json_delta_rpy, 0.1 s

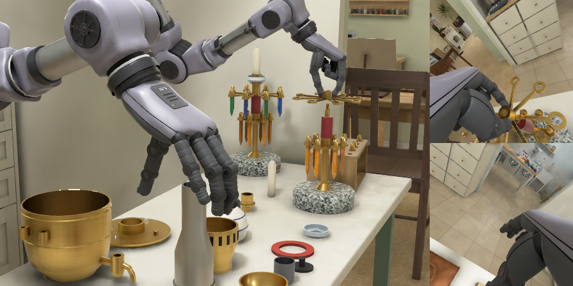R 600 -440 270, 0 0 -100, 100 0 0, 96, tips 15 -12 123, 26 105 124, 5 106 125, -16 106 122, -40 102 103. L 496 410 283, 0 0 -100, -91 -42 0, 7, tips 14 -31 124, 22 -61 125, 5 -45 63, -12 -43 55, -28 -40 51. Base. Camera 989 -1107 506, -45 86 -22, 88 47 1

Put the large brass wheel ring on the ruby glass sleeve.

{"left": {"position": {"x": -0.3, "y": 0.3, "z": -2.6}, "rotation": {"roll": 0.4, "pitch": -0.3, "yaw": 0.8}, "grip": 0.00}}
